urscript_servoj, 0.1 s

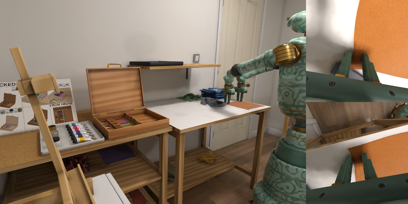R joints 87 12 -113 56 118 -76 -26, 571 -119 13, -1 0 -100, -100 -2 1, 23. L joints 78 3 -95 47 106 -88 -17, 568 56 13, -2 1 -100, -100 -2 2, 24. Torso joints 333. Base. Camera -529 1419 397, 85 -47 -23, -49 -87 0
servoj([1.5171, 0.2088, -1.9741, 0.9748, 2.0546, -1.3184, -0.4491]) # right
rq_move(201) # right
servoj([1.3653, 0.0604, -1.6497, 0.8207, 1.8480, -1.5400, -0.2969]) # left
rq_move(200) # left
set_torso([0.333])
set_base([0.000, 0.000, 0.0000])

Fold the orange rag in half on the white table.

servoj([1.5188, 0.2180, -1.9778, 0.9980, 2.0459, -1.3116, -0.4365]) # right
rq_move(208) # right
servoj([1.3624, 0.0688, -1.6542, 0.8427, 1.8427, -1.5359, -0.2832]) # left
rq_move(207) # left
